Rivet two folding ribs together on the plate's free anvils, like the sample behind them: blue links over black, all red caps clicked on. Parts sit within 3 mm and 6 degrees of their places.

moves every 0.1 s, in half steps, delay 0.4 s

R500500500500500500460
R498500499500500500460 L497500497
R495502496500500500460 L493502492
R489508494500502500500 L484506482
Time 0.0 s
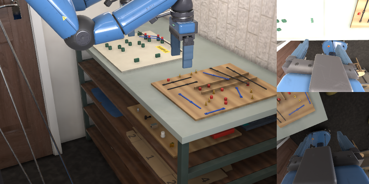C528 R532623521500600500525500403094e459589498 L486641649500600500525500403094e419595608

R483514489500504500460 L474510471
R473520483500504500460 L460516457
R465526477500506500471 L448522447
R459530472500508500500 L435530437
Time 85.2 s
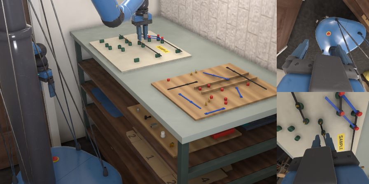C528 R502674715500600500593500537022e470623640 L375728677500600500579500439094e336623625

R545502380500530500500
R547502379498530499500
R547500379498532499500
R547500379498532499500
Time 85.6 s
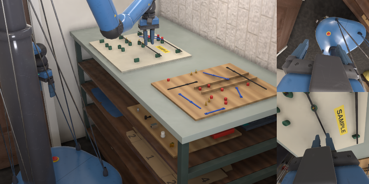C528 R511673691500600501599500517022e468631623 L375728677500600500579500439094e336623625

R547502381498530499500
R547502381497530501500
R549500379497530501500
R549500379498530499500
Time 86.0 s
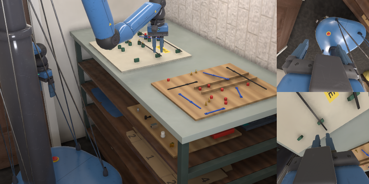C528 R521673665500600501600500493022e465635610 L375728677500600500579500439094e336623625

R549500379498532499500
R549500379498532499500
R549500379498530499500
R549502379498530499500
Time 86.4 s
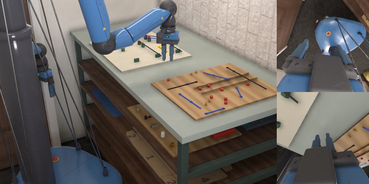C528 R532673638499600500596501471022e463636603 L375728677500600500579500439094e336623625

R550500378498532499500
R550500378499532497500
R550500378498530499500
R549500379498530499500
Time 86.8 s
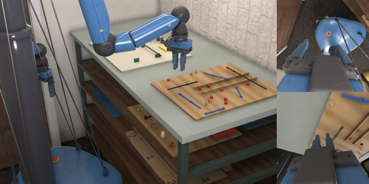C528 R542673612499600501586501449022e467635599 L375728677500600500579500439094e336623625

R551500380498530499500
R547500385498530499500
R545500393498528499500
R540504408498524499500
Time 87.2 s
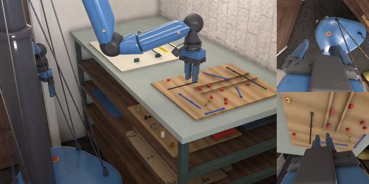C528 R552674585500600501571501430022e476633593 L375728677500600500579500439094e336623625

R533510422498520499500
R525516439498514499500
R519516456500510500500
R513512473500506500500
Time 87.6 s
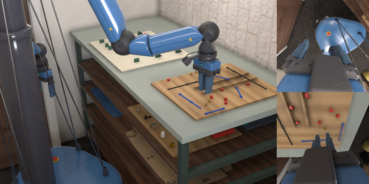C528 R562674561500600500554501416022e488628584 L375728676500600500579500439094e336623625

R506508487499504497500
R501504496
R500502500500500500500
R500500500
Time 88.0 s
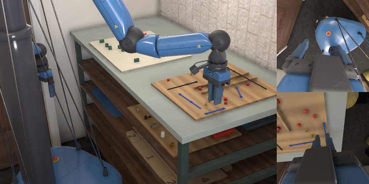C528 R566677549499600501546501411022e493624579 L375728676500600500579500439094e336623625

hold
R500500500500500500496
R496508501
R493518502
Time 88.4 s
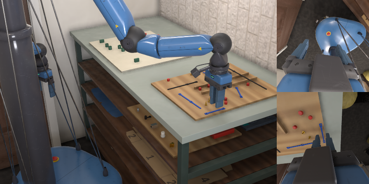C528 R567678548500600500545500411022e493624579 L375728677500600500579500439094e336623625

R496524501
R498524499
R500518500
R500512500
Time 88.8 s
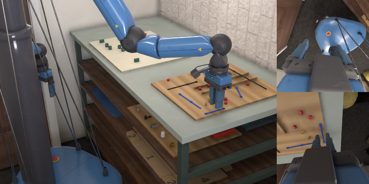C528 R566680548500600500545500411022e492624579 L375728677500600500579500439094e336623625

R500506500
hold
R500500500
R500500500500500500482
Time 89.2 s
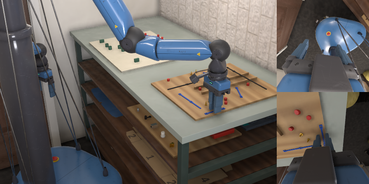C528 R566685548500600500545500411018e492625579 L375728677500600500579500439094e336623625

hold
hold
hold
hold
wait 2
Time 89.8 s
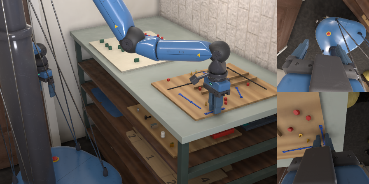C528 R566685548500600500545500411017e492625579 L375728677500600500579500439094e336623625

hold
R500488500
R499474502
R498464506500498500500
R493460515500496500500
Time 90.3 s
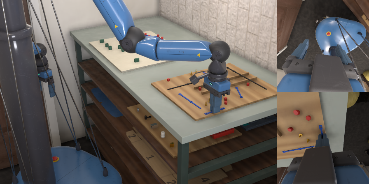C528 R566685548500600500545500411004e492625579 L375728677500600500579500439094e336623625

R485464531500490500500
R480474548500482500500
R472486569499474502500
R462496586499470502500
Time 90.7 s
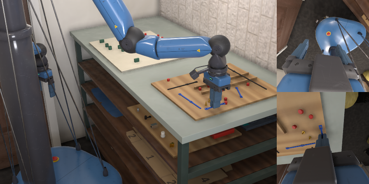C528 R565678550500600500546500411004e491625580 L375728677500600500579500439094e336623625

R455500603500464500500
R451500612502460501500
R449500618502458501500
R449502618502458501500
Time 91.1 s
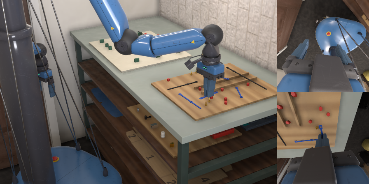C528 R559674564500600499561499421004e484630587 L375728677500600500579500439094e336623625

R449502618502458501500
R452500617502460501500
R452500617502460501500
R450500618502458501500
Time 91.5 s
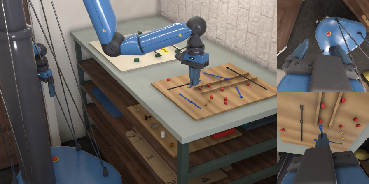C528 R548674590500600499583499444004e471635595 L375728677500600500579500439094e336623625

R450500618502458501500
R451500619502458501500
R451500619502458501500
R451502619502458501500
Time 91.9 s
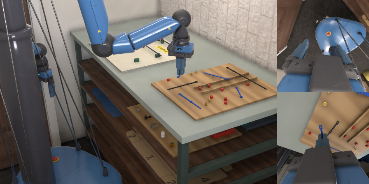C528 R537674615500600500596500472004e461636599 L375728677500600500579500439094e336623625

R451502619502458501500
R451500619502460501500
R451500621500460500500
R453500621499458502500
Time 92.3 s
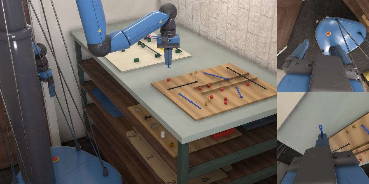C528 R526674641500600500600500504004e459636602 L375728677500600500579500439094e336623625

R451500621501458503500
R451500621502458501500
R451498621502458501500
R451498621502458501500
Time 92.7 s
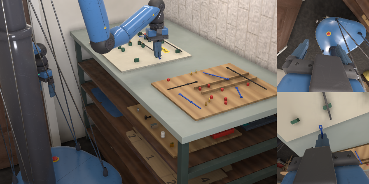C528 R515675667500600499594500535004e462635610 L375728677500600500579500439094e336623625

R451498621502458501500
R453500619502460501500
R455498616502462501500
R458498606502464501500
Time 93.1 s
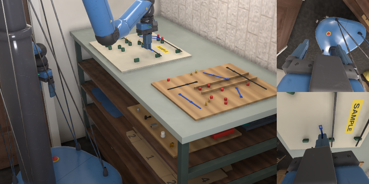C528 R504675693500600499578500563004e466631625 L375728677500600500579500439094e336623625

R463498591502468501500
R470498576502474501500
R478498560502480501500
R483498543500484500500
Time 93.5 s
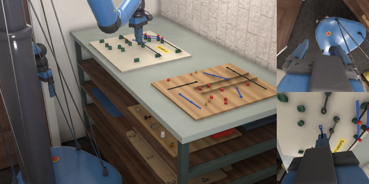C528 R494675717500600499556500583004e466623643 L375728677500600500579500439094e336623625

R489498526500490500500
R496498513
hold
R499500502
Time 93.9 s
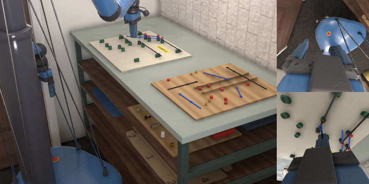C528 R488675731500600499542501591004e466615654 L375728677500600500579500439094e336623625

R500500500
hold
hold
R500506500
R500514500
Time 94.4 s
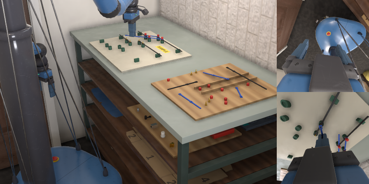C528 R487674732500600500540500592004e466613656 L375728677500600500579500439094e336623625

R500514500
R500508500
R500508500
R500510500
R500508500
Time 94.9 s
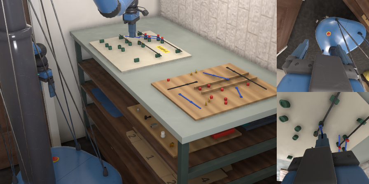C528 R487676732500600500540501592004e466613656 L375728677500600500579500439094e336623625

R500506500
R500506500
hold
R500500500
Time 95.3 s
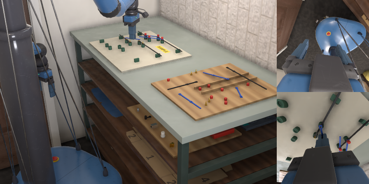C528 R487679732500600500540500592004e466613656 L375728677500600500579500439094e336623625

hold
hold
R500500500500498500510
R500500500500498500509
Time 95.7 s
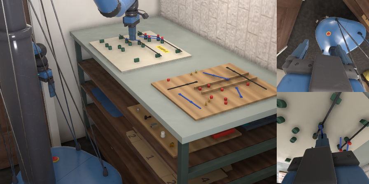C528 R487680733500600500540500592004e466613656 L375728677500600500579500439094e336623625

hold
hold
hold
hold
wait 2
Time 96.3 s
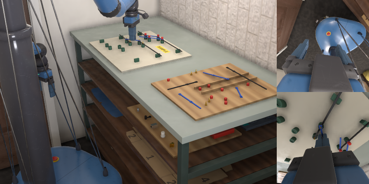C528 R487680733500600500539500592013e466613656 L375728677500600500579500439094e336623625

R500492500500500500509
R501484498
R503480492500502500500
R505478485
R512480466500504500500
R518486447500506500500
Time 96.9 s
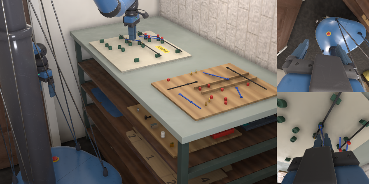C528 R487678733500600500539500592017e466613656 L375728677500600500579500439094e336623625

R526494424500508500500
R532498405500512500500
R538500388500514500500
R542502377500514500500
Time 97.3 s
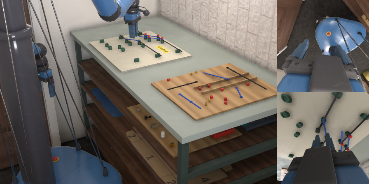C528 R490674726500600500542500591022e466618649 L375728677500600500579500439094e336623625

R544502371498514499500
R544500371498514499500
R545500372498514499500
R545502372497516501500
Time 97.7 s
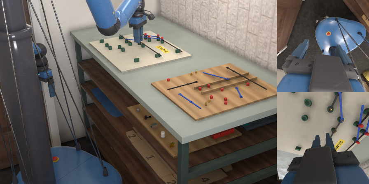C528 R498674702500600501551499586022e465629630 L375728677500600500579500439094e336623625

R545502372498516499500
R544502371498514499500
R544502371498514499500
R545500372500516500500
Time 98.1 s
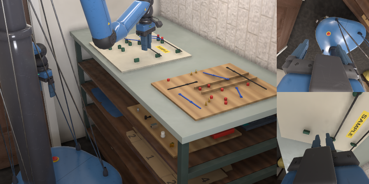C528 R508673674500600501560500580022e461635612 L375728677500600500579500439094e336623625

R545500372498516499500
R545502372498514499500
R545502372498514499500
R546502372498516499500
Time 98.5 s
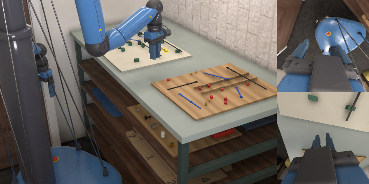C528 R517674646500600501569499572022e455637600 L375728677500600500579500439094e336623625

R545500372498516499500
R548500371498514499500
R544502378498514499500
R540502387496514499500
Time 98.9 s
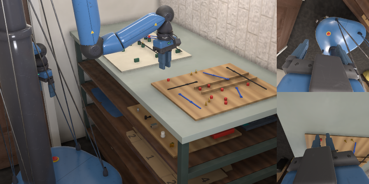C528 R527674618500600501577499564022e453637597 L375728677500600500579500439094e336623625

R536506400496512499500
R531512415498510499500
R524516434498506499500
R518518453498504499500
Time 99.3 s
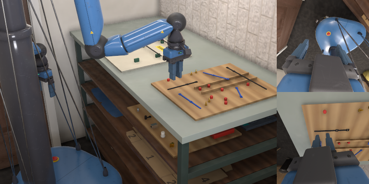C528 R536674591500600501583499555022e459636596 L375728677500600500579500439094e336623625

R512514470498504499500
R507510485
R504504495
hold
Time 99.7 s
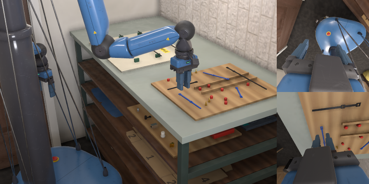C528 R541677577500600501586500551022e465636593 L375728676500600500579500439094e336623625

hold
hold
R500510500500500500496
R499520502
R499524502
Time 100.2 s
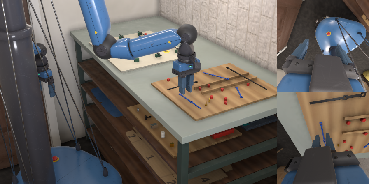C528 R542678575500600500587500550022e465635593 L375728677500600500579500439094e336623625

R500522500
R500518500
R500512500
R500508500
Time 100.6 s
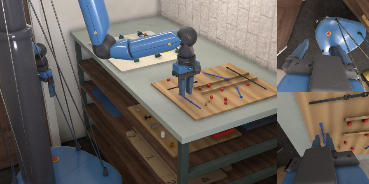C528 R542682575500600500587500550018e465636593 L375728677500600500579500439094e336623625

hold
hold
R500500500500500500482
hold
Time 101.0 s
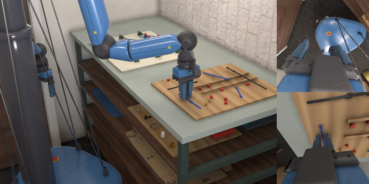C528 R542685575500600500587500550018e464636593 L375728677500600500579500439094e336623625

hold
hold
hold
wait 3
R500486500
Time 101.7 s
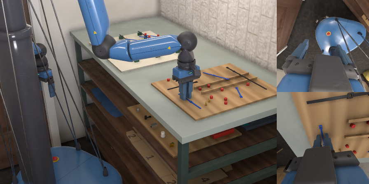C528 R542685575500600500587500550005e464636593 L375728677500600500579500439094e336623625

R499474502
R498466506500502500500
R496462513500506500500
R490466528500514500500
R485474545502522501500
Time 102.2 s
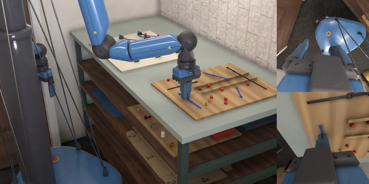C528 R542683575500600500587500550004e465636593 L375728677500600500579500439094e336623625

R478486564501532503500
R472496581500540500500
R468500595500546500500
R465500604502550501500
